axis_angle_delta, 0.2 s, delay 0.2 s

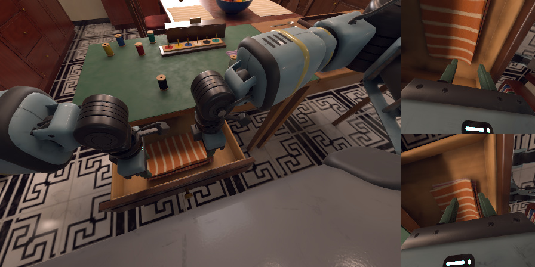R 410 -99 755, 1 1 -100, -100 0 -1, 47. L 403 94 752, -1 1 -100, -100 -1 1, 48. Base. Camera 226 -21 1138, 52 -16 -84, -30 -96 0

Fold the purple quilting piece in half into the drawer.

right position: 4.4 -0.1 6.5; rotation: 0.14 0.97 0.18 0.3; gripper: 5.3
left position: 4.4 0.0 6.5; gripper: 5.1
base: 0.0 0.0 0.0
